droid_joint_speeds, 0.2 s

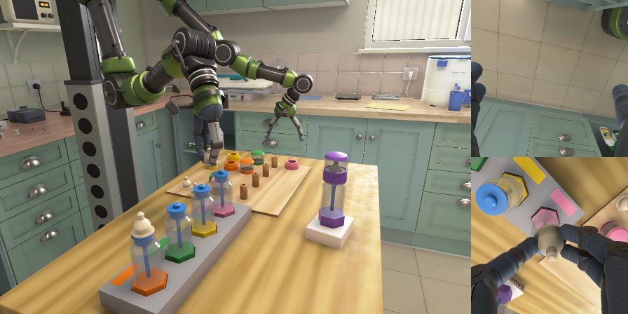R joints 28 12 104 -14 -80 -159, 516 -475 1038, -2 3 -100, -64 77 3, 19, tips 0 -19 145, 12 18 147, -12 18 147. L joints 0 39 36 0 -116 0, 601 220 895, 0 0 -100, -100 0 0, 126, tips 0 75 145, 12 -74 147, -12 -74 147. Torso joints 765. Base. Camera 748 -1087 1262, -26 91 -33, 96 26 -2

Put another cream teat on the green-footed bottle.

[0.40, 0.38, -0.40, 0.01, -0.02, -0.02, 0.96, 0.000, 0.000, 0.000, 0.000, 0.000, 0.000, 0.000, 0.000, 0.000, 0.00, 0.00, 0.00, 0.00, 0.00, 0.00, 0.00, 0.000, 0.000, 0.000, 0.000, 0.000, 0.000, 0.000, 0.000, 0.000, 0.000, 0.000, 0.000, 0.00]
